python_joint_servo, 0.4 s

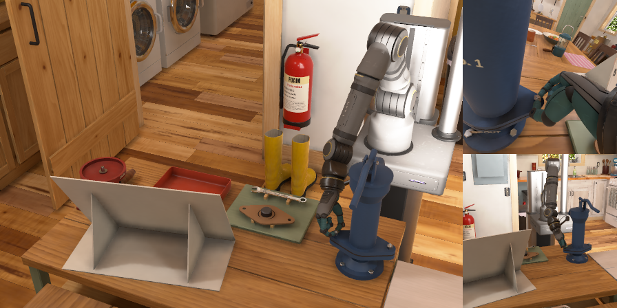R joints 6 26 -10 126 -52 -23 78, 509 -42 73, 20 42 -89, 91 -42 0, 3, tips 14 27 89, 15 49 91, 5 36 56. Torso joints 565. Base. Camera 1649 198 1035, -77 -36 -53, -41 91 -2
arm.servo_j([0.107, 0.445, -0.170, 2.191, -0.911, -0.402, 1.366])
arm.gripper.move(0.003)
arm.move_thumb(0.014, 0.027, 0.089)
arm.move_index(0.015, 0.049, 0.091)
arm.move_middle(0.005, 0.036, 0.056)
torso.move(0.565)
base.move(0.000, 0.000, 0.000)

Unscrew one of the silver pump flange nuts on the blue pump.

arm.servo_j([0.258, 0.678, -0.180, 1.769, -1.890, -0.924, 1.483])
arm.gripper.move(0.000)
arm.move_thumb(0.015, 0.033, 0.087)
arm.move_index(0.016, 0.042, 0.088)
arm.move_middle(0.005, 0.037, 0.053)
